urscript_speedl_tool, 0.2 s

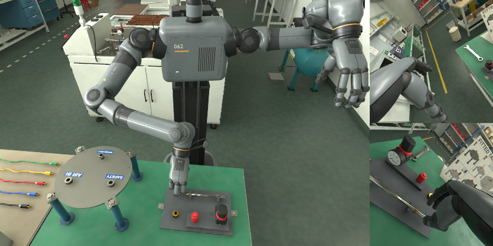R -23 733 471, -10 100 2, -12 0 -99, 26, tips 17 25 124, 25 68 125, 6 68 124, -13 40 67. L 399 331 513, 0 100 0, -5 0 100, 96, tips 17 13 122, 29 -106 123, 6 -107 125, -18 -107 121. Base. Camera 802, -1 65 76, 100 1 0

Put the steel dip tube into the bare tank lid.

speedl(in_tool([0.011, 0.001, 0.046, 0.00, 0.00, 0.00]), a=5) # right
rq_move(185) # right
set_thumb([0.000, 0.000, 0.000]) # right
set_index([0.000, 0.000, 0.000]) # right
set_middle([0.000, 0.000, 0.000]) # right
set_ring([0.000, 0.000, 0.000]) # right
speedl(in_tool([0.000, 0.000, 0.000, 0.00, 0.00, 0.00]), a=5) # left
rq_move(0) # left
set_thumb([0.000, 0.000, 0.000]) # left
set_index([0.000, 0.000, 0.000]) # left
set_middle([0.000, 0.000, 0.000]) # left
set_ring([0.000, 0.000, 0.000]) # left
set_base([0.000, 0.000, 0.00])
